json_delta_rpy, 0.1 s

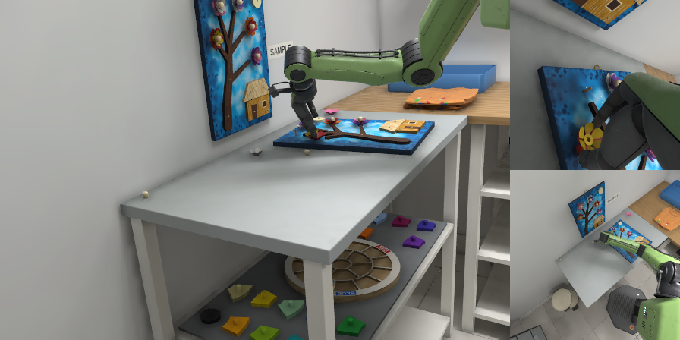R 394 -497 43, -31 -2 -95, 19 -98 -5, 18, tips 15 23 124, 15 70 126, 6 44 74, -10 40 66. Base. Camera 449 795 379, 8 -94 -32, -99 -5 -10

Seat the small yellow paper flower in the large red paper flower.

{"arm": {"grip": 0.17}}
